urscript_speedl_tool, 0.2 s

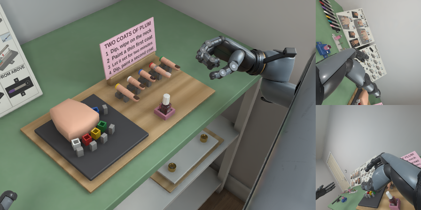R 154 507 672, -70 7 -71, -67 -40 62, 21, tips 17 19 124, 26 70 125, 6 44 75, -13 40 67. L -212 435 250, 1 -15 99, 96 -28 -5, 96, tips 17 13 122, 29 -106 123, 6 -107 125, -18 -107 121. Base. Camera 702, 6 69 72, 100 -8 0

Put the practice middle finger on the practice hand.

speedl(in_tool([-0.001, 0.004, 0.049, 0.50, 0.04, -0.48]), a=5) # right
rq_move(223) # right
set_thumb([0.000, 0.021, -0.002]) # right
set_index([-0.004, -0.030, -0.005]) # right
set_middle([0.000, 0.000, 0.000]) # right
set_ring([0.000, 0.000, 0.000]) # right
speedl(in_tool([0.000, 0.000, 0.000, 0.00, 0.00, 0.00]), a=5) # left
rq_move(0) # left
set_thumb([0.000, 0.000, 0.000]) # left
set_index([0.000, 0.000, 0.000]) # left
set_middle([0.000, 0.000, 0.000]) # left
set_ring([0.000, 0.000, 0.000]) # left
set_base([0.000, 0.000, 0.00])
